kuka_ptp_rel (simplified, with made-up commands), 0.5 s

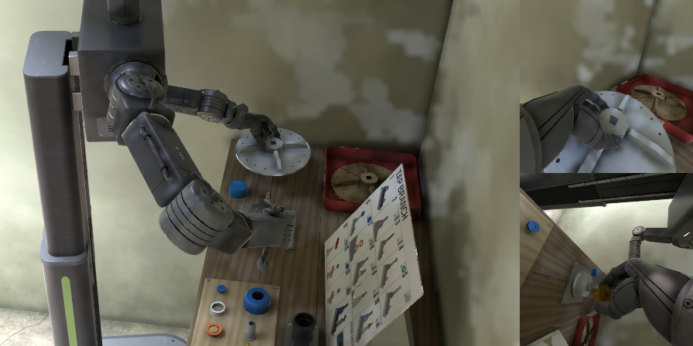R joints 76 76 -118 118 -34 33 18, 349 -183 170, 50 51 -70, -69 73 4, 22, tips 13 21 104, 20 54 106, 5 56 105, -9 36 47, -18 35 42. L joints -24 28 -12 122 -17 -48 105, 422 237 107, 55 -42 -72, -61 -79 0, 29, tips 11 -10 105, 16 -65 106, 5 -37 54, -8 -33 49, -18 -34 44. Torso joints 899. Base. Camera 94 -1470 1279, 14 79 -59, 99 -13 6

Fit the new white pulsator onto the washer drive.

R: PTP_REL {A1 -0.08, A2 -0.03, A3 0.01, A4 -0.04, A5 0.05, A6 -0.03, A7 -0.10}
R: GRIP(6.9)
L: PTP_REL {A1 3.32, A2 -5.16, A3 -12.61, A4 5.79, A5 -4.97, A6 -6.31, A7 -6.81}
L: GRIP(14.4)
L: SET_thumb({thumb_x 1.2, thumb_y -0.1, thumb_z 0.0})
L: SET_middle({middle_x 0.0, middle_y -1.0, middle_z -0.6})
L: SET_ring({ring_x 0.2, ring_y -1.8, ring_z -2.2})
L: SET_little({little_x -0.3, little_y -1.4, little_z -1.2})
